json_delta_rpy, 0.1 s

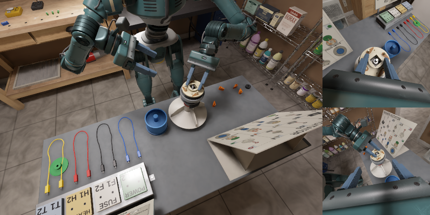R 408 -151 352, 27 78 -56, 94 -33 0, 88. L 459 -1 233, 43 -53 -73, -77 -64 0, 42. Base. Camera 792 -253 676, -53 17 -83, 35 94 -3

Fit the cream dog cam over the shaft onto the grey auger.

{"left": {"position": {"x": 0.1, "y": 0.7, "z": -5.4}, "grip": 0.33}}
